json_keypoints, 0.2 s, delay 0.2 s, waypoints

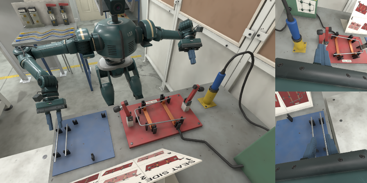R 486 -441 76, 75 -9 -65, -9 -100 3, 27. L 473 282 234, 80 -20 -57, -24 -97 0, 0. Base. Camera 940 -232 635, -65 28 -70, 39 92 0
{"right": {"points": [396.2, -430.6, 154.6, 488.5, -417.4, 75.5, 484.5, -464.3, 77.0]}, "left": {"points": [377.1, 306.2, 302.5, 470.5, 272.6, 234.3, 475.3, 292.0, 234.3]}, "base": [0.0, 0.0, 0.000]}

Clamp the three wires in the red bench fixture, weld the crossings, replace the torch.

{"right": {"points": [396.3, -440.3, 148.9, 489.5, -426.4, 71.0, 484.7, -473.3, 71.1]}, "left": {"points": [378.1, 306.0, 303.4, 471.4, 271.9, 235.2, 476.4, 292.4, 235.2]}, "base": [-0.6, 0.2, 0.000]}
